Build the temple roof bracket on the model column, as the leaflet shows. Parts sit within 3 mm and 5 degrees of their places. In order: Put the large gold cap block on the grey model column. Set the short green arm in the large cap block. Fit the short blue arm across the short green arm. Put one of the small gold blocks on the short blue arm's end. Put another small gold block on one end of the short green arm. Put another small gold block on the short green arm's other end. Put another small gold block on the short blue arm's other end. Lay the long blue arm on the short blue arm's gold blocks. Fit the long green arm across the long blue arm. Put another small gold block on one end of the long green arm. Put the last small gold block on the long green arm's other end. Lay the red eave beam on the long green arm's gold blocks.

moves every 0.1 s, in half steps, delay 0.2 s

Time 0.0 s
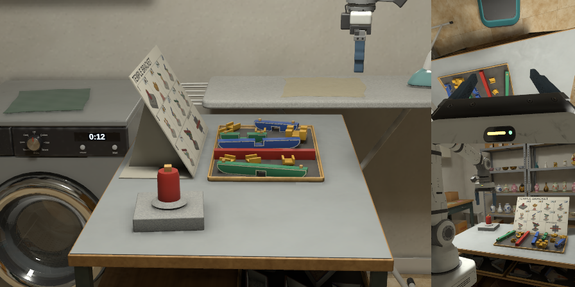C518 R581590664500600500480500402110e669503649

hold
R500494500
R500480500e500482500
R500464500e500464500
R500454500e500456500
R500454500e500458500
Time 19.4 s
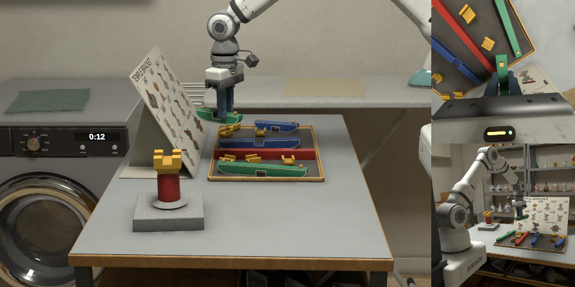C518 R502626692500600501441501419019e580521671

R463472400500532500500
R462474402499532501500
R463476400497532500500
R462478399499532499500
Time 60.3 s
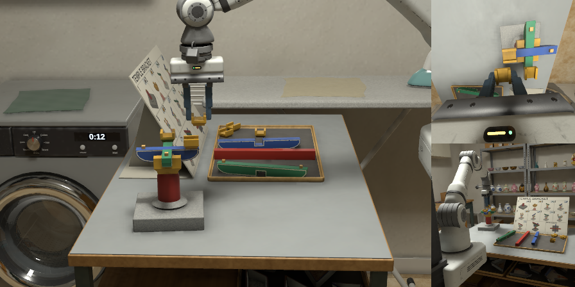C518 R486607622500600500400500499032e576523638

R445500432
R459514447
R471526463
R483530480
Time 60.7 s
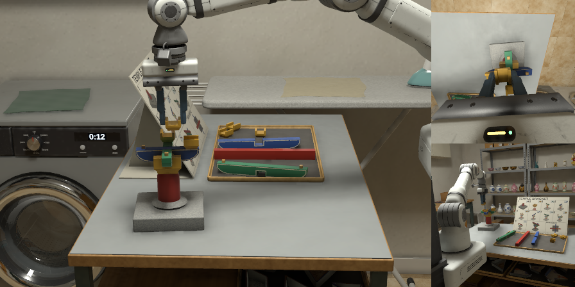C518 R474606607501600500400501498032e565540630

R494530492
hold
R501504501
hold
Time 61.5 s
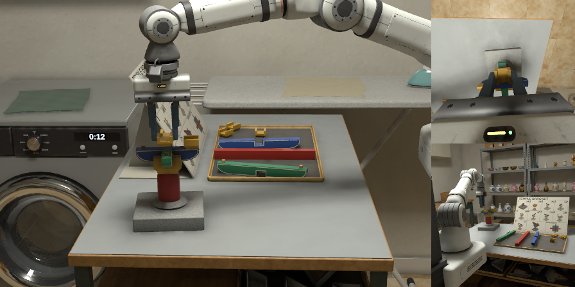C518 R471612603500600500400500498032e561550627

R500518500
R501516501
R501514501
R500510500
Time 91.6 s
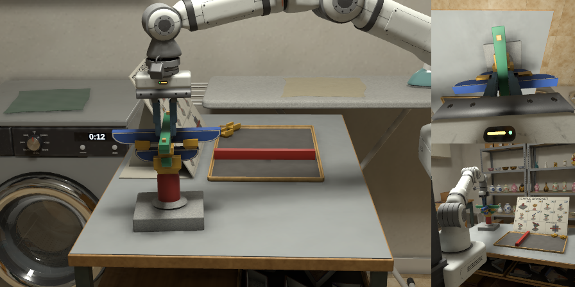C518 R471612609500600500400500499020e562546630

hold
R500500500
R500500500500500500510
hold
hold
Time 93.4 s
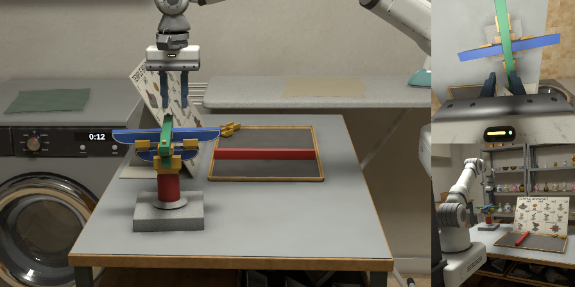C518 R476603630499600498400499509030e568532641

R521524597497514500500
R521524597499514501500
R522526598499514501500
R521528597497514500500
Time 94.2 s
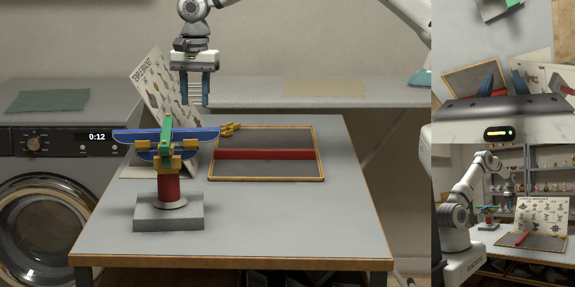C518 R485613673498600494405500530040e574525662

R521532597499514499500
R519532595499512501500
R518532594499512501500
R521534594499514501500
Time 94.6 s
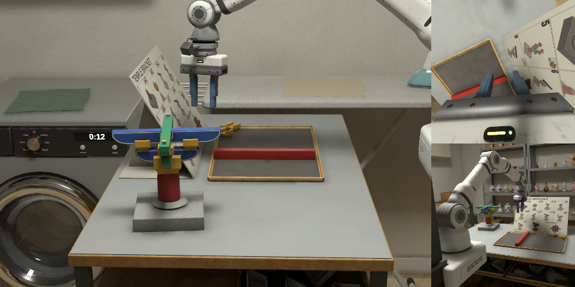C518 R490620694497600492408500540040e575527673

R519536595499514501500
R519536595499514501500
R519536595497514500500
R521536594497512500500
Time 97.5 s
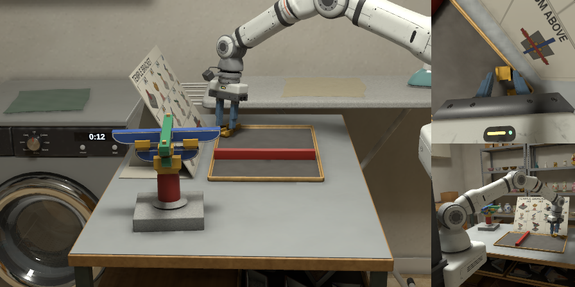C518 R505654757491599490425500566040e575555709

R500506500
R501504499
hold
hold
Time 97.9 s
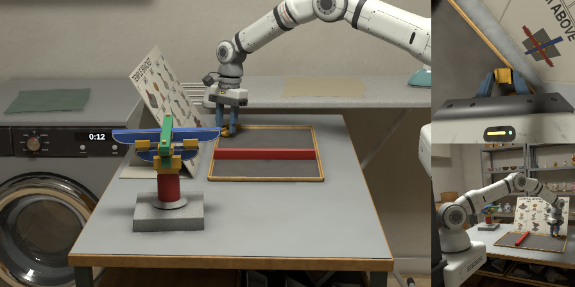C518 R504657757491599490425500566040e575558710

R501500501500500500486
hold
hold
hold
hold
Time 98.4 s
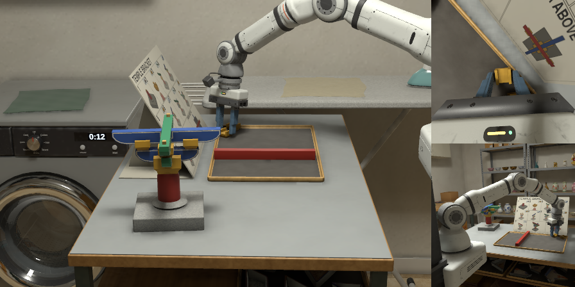C518 R505657757491599490425500566034e575558710

hold
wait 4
R500474500
R497450495500498500500
R493436469500494500500
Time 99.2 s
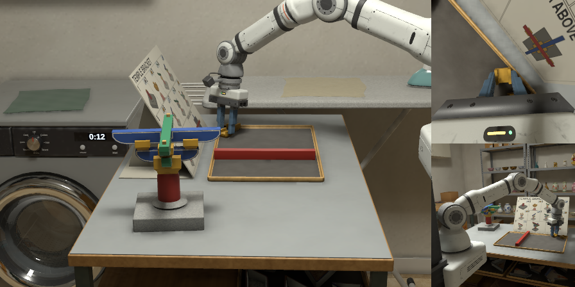C518 R505657757491599490425500566031e575558710

R484438440500490500500
R479442419500486500500
R475446411499484499500
R475448408499482499500
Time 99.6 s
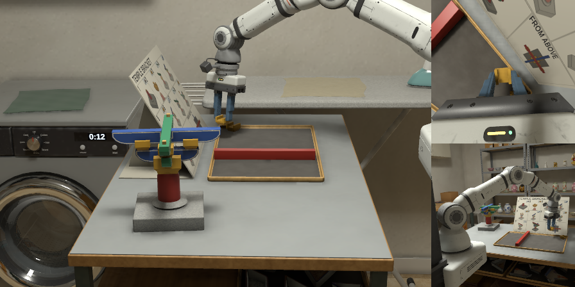C518 R502644748491599490422499562031e576549705

R475450408500482500500
R474452407500484500500
R474452407499484499500
R475454405499482499500
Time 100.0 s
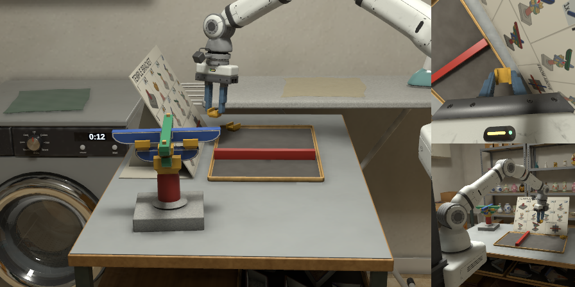C518 R496633728493599489414499551031e575539694

R475454405499482501500
R475454405499484501500
R474454407500484500500
R474456407500482500500
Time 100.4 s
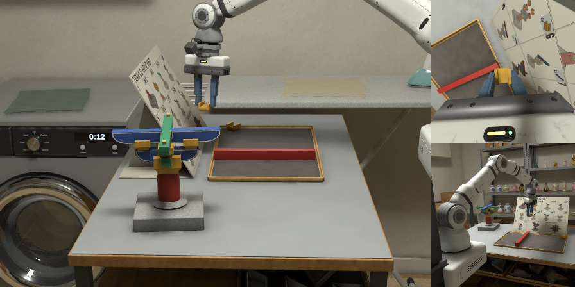C518 R490623708494599488408499540031e574532683

R475458405499482499500
R475458405499484499500
R472458405500484500500
R473458404499482501500
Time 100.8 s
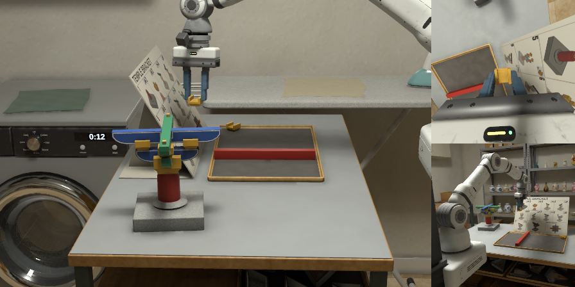C518 R484613687497599487404500528031e573529672

R473460404499482501500
R473462404500482500500
R473466404500482500500
R475470408500484500500
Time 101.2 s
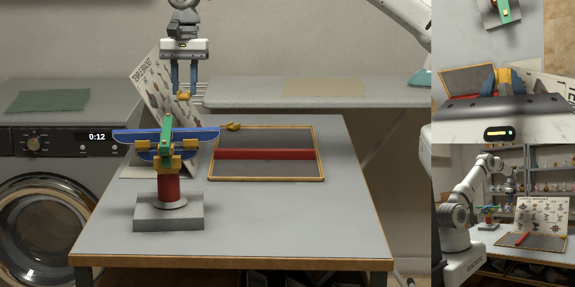C518 R478605666498599486401500515031e570529663

R476476416499486499500
R479484428499486499500
R484498440500488500500
R491510462
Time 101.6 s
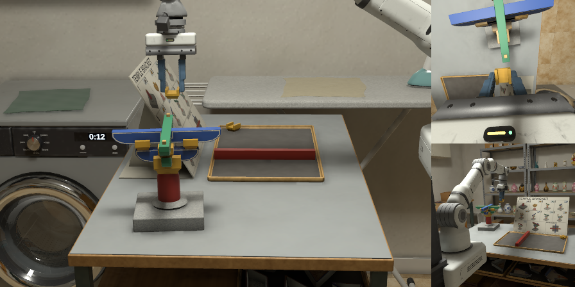C518 R472599647500599486400500503031e566534653

R496520483499498501500
R498516496
hold
hold
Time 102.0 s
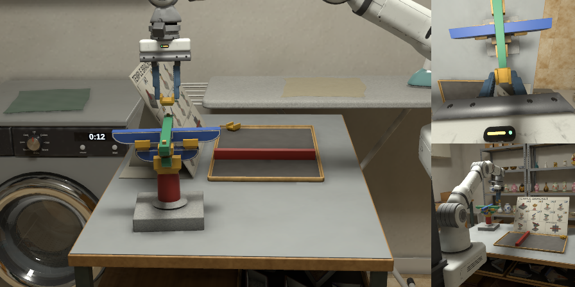C518 R470601640500599486400500499031e563538649

hold
hold
R500500503
hold
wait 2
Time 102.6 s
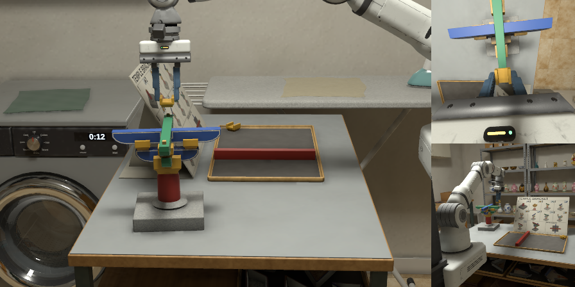C518 R470601640500599486400500499031e563538649

R501508501
R503516503
R501518501
R500516500
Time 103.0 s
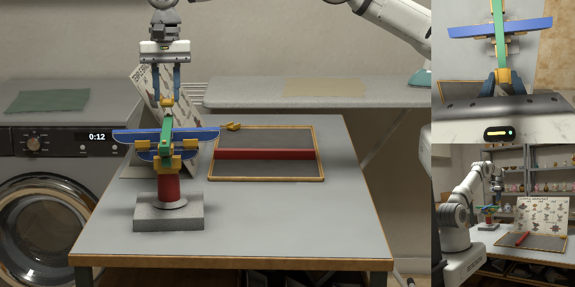C518 R470602640500599486400500499031e563538649

R500516500
R500514500
R500510500
R501508499
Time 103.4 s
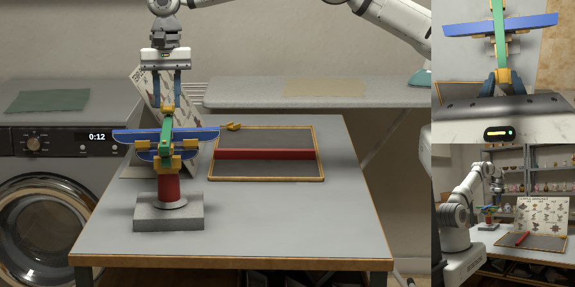C518 R470606641500599486400500499031e563539649

hold
R500500500
hold
hold
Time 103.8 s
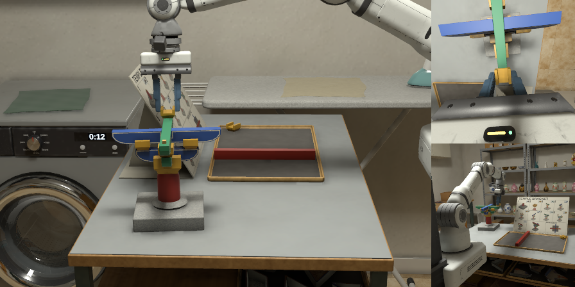C518 R470608640500599486400500499031e563539649

R500500500500500500510
hold
hold
hold
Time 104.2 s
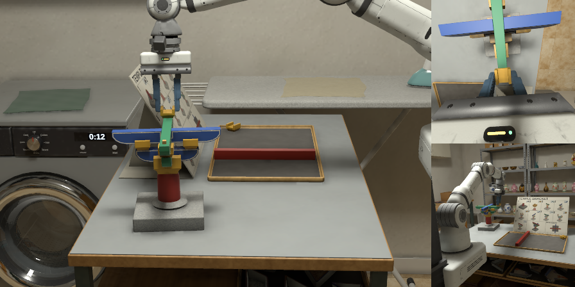C518 R470608640500599486400500499035e563539649

hold
hold
R500472500
R502448504
R510442531500504500500
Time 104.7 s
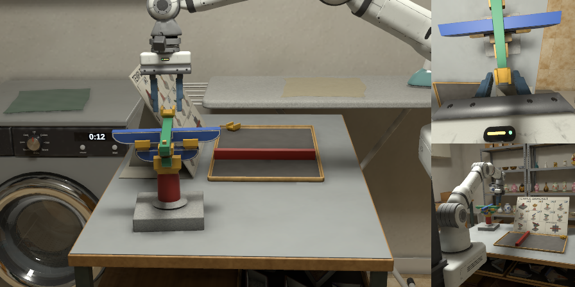C518 R470608640500599486400500499041e563539649

R519456563499510499500
R526480588497514500500
R530502599497514500500
R530516602497514500500
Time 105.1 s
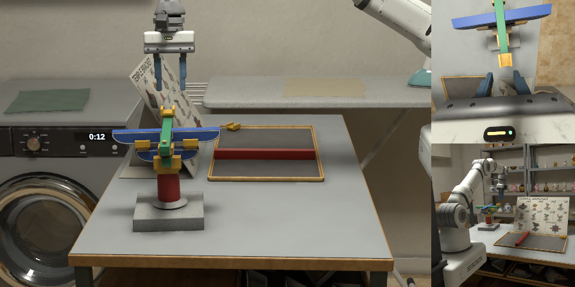C518 R473597649500599485400500504041e565535653

R530524602497516500500
R530530602497516500500
R530532602497516500500
R528534600497514500500
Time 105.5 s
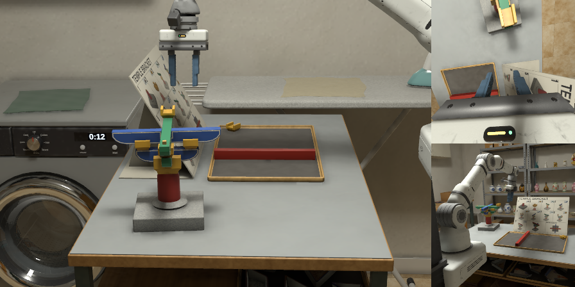C518 R480601671497599483401500515041e571529663

R530536599497514500500
R530536599500514500500
R530538599500516500500
R528540598499516501500
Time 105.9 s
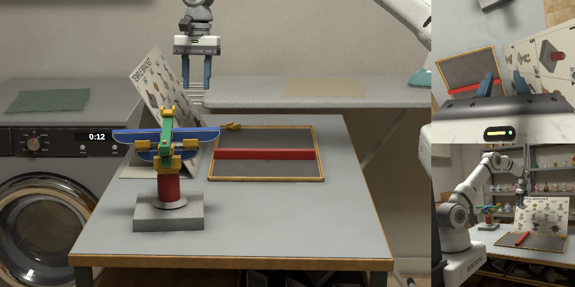C518 R486609693495598481403500526041e574528674

R528540598497514500500
R527540596497514500500
R527542596499514501500
R528542598499514501500
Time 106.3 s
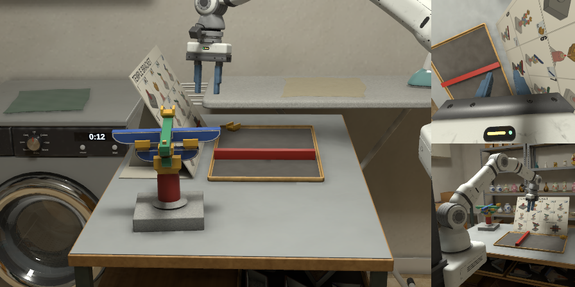C518 R493617714493598480407501536041e576531685

R528542598499514501500
R527544596499514501500
R525546595499514501500
R528546595499514501500
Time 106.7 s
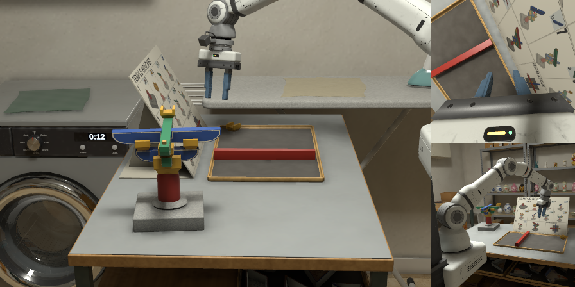C518 R499627735490597479411500546041e577537697

R528546595499514501500
R525544589499514501500
R521542581499512501500
R519536568500510500500
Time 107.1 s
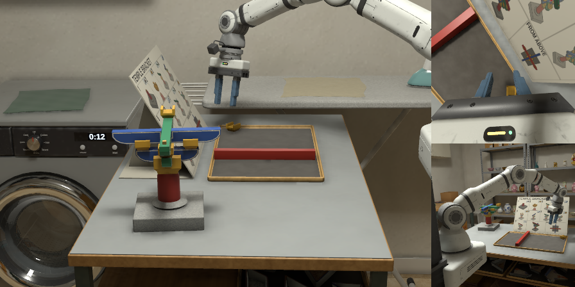C518 R505637756486597479417500555041e579548709

R516532554500510500500
R510528536
R505526521
R502516507501502501500
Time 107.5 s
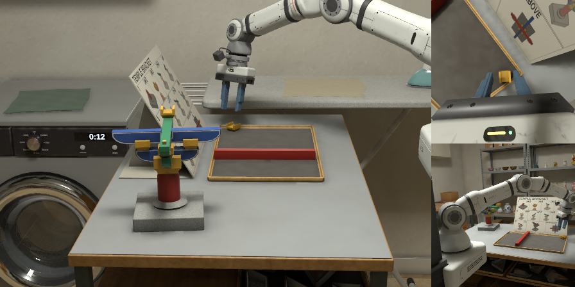C518 R509644770485597479421501561041e581560718

hold
R500498500500500500500
hold
hold
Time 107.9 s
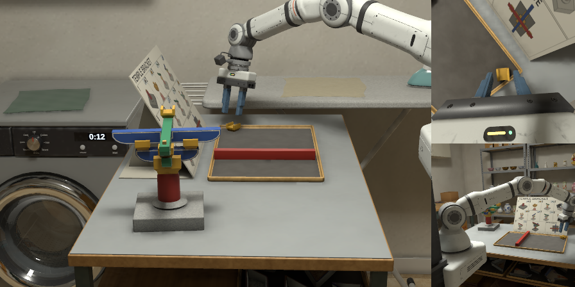C518 R509647771484597480422500562041e581563719

R503516500
R503534500
R503540500
R500532500
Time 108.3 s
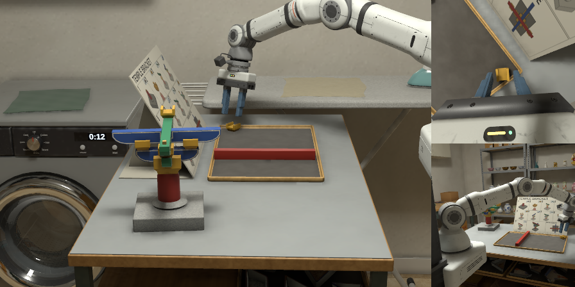C518 R510650771484597480421500562041e581564720

R500522500
R500516500
R500508500
R500504500
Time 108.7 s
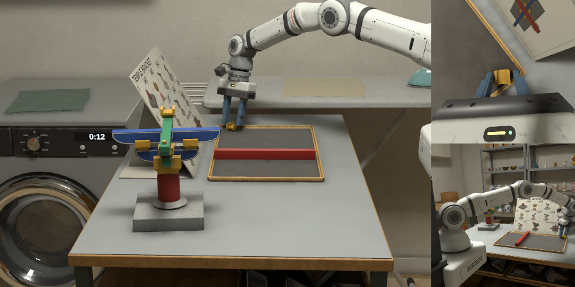C518 R510656772484597480421500562041e580568720

R500500500500500500485
hold
hold
hold
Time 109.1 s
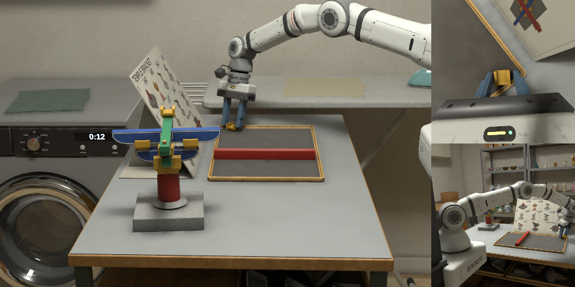C518 R510657772484597480421500562040e580569721

hold
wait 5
R500478497
R499454489
R494438465500496500500
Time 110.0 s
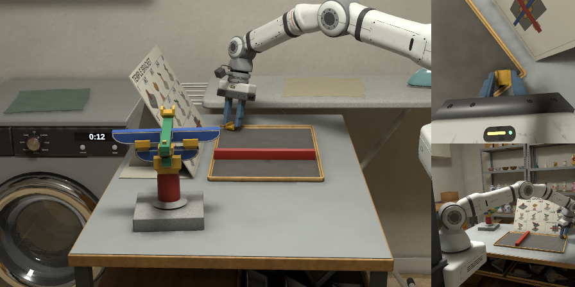C518 R510657771484597480421500562031e580569720

R490436442500492500500
R485438424500492500500
R484442413500492500500
R482448409499490499500
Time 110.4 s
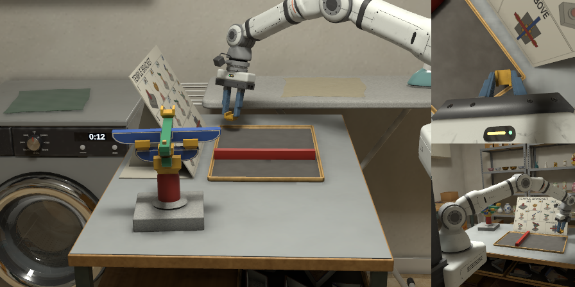C518 R508646765485597479420500560031e580557716

R482452409499490499500
R482456406497490500500
R483456405499490501500
R482458406500490500500
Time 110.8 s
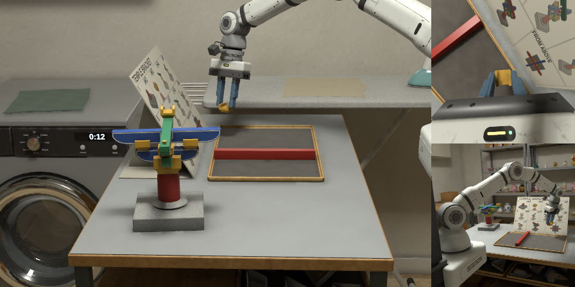C518 R504634746486597478416500554031e580542705

R481460405500488500500
R482462403500488500500
R482462403499490499500
R482464403499490499500
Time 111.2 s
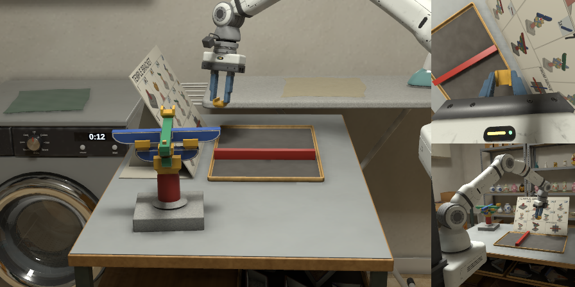C518 R500625725488597477412500547031e580532693

R481466405500490500500
R480466402500490500500
R482466400500488500500
R480468402499488501500
